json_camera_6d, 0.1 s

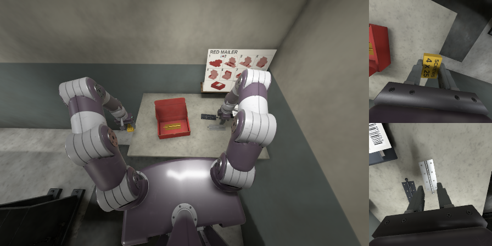R 264 -17 878, 1 50 86, -6 86 -50, 33. L -366 26 834, 1 52 86, -99 13 -7, 40. Base. Camera 861, -1 -51 -86
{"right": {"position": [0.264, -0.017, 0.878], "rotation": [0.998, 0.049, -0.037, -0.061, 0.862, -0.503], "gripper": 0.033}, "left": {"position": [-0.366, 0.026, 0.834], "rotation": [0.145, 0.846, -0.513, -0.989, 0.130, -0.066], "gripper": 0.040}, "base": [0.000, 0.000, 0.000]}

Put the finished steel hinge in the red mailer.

{"right": {"position": [0.261, 0.004, 0.919], "rotation": [0.999, 0.030, -0.023, -0.037, 0.862, -0.505], "gripper": 0.033}, "left": {"position": [-0.366, 0.026, 0.834], "rotation": [0.145, 0.846, -0.514, -0.989, 0.130, -0.066], "gripper": 0.031}, "base": [0.000, 0.000, 0.001]}
